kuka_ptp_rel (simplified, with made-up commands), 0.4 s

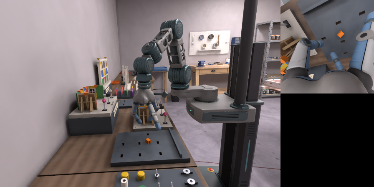R joints -5 -48 15 117 3 50 22, 441 269 90, 2 -4 -100, 88 47 0, 36, tips 0 -27 157, 124 0 138, 0 27 157, -124 0 138. Torso joints 577. Base. Camera 421 988 402, 5 -97 -24, -100 -4 -5

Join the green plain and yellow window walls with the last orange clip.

PTP_REL {A1 -4.01, A2 0.65, A3 9.69, A4 -3.68, A5 -2.45, A6 -6.66, A7 -0.85}
